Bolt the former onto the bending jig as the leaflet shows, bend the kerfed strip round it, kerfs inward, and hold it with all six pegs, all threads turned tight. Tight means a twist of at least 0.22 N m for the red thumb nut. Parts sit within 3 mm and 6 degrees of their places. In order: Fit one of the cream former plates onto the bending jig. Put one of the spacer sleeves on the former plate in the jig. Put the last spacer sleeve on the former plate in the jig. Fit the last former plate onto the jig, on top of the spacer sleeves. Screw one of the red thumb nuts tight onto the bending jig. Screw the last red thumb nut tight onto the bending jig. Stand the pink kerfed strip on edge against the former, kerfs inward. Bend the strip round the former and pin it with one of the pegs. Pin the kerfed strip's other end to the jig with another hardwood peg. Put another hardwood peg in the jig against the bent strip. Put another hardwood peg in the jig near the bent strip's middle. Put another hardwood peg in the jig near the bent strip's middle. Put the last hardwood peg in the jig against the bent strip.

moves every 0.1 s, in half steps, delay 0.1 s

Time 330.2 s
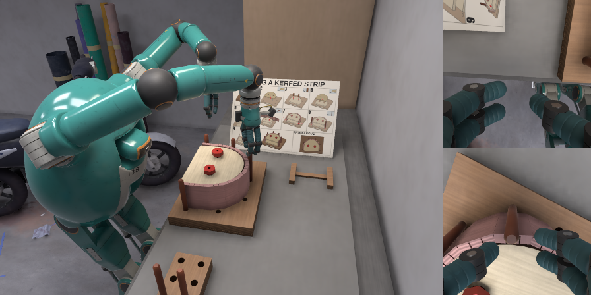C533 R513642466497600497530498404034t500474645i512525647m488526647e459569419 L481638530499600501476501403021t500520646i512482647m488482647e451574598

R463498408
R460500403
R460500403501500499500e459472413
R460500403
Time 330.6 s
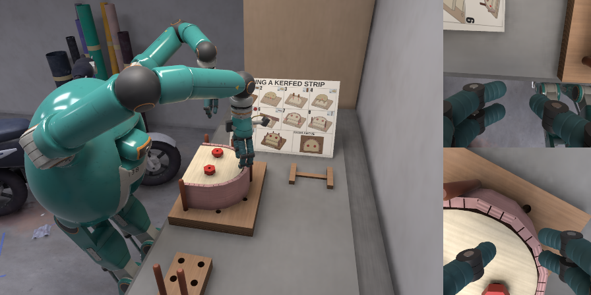C533 R506641447498600497530498404038t500472645i512527647m488527647e453561400 L481638530499600501476501403021t500520646i512482647m488482647e451575598

R460498403
R460500403
R460500403e445492428
R460500403501500501500e443496430
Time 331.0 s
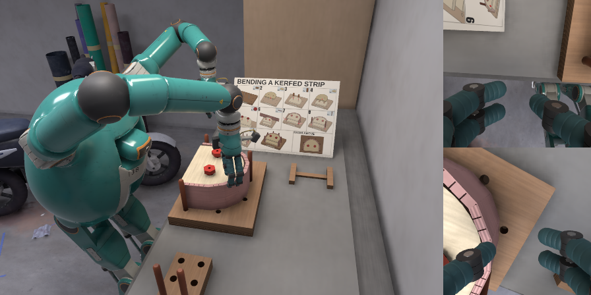C533 R498640425499600498530498405038t500472645i512527647m488527647e442558382 L481638530499600501476501403021t500520646i512482647m488482647e451574598

R460498403e440504430
R460500403500500500500e438508435
R460502403e434510439
R462498404e432512443
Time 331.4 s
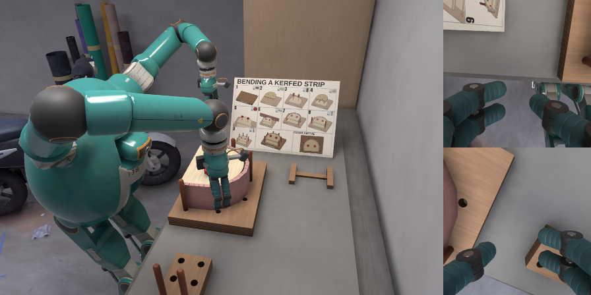C533 R489640403499600499530499404038t500472645i512527647m488527647e429558366 L481638530499600501476501403021t500520646i512482647m488482647e451575598

R460500403500502500500e434518447
R460500403
R460502403500500500500e433538450
R460500406
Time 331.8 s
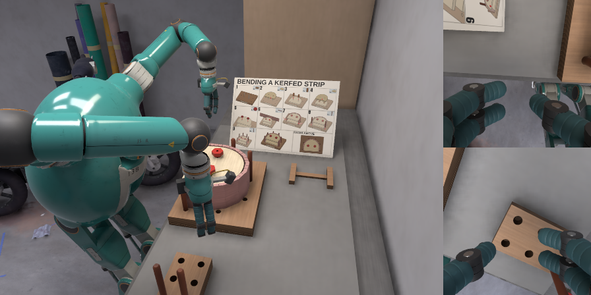C533 R481640382500600499529499404038t500472645i512527647m488527647e413562354 L481638530499600501476501403021t500520646i512482647m488482647e451574598

R463500411
R468498423500500500500
R476500443
R486500461
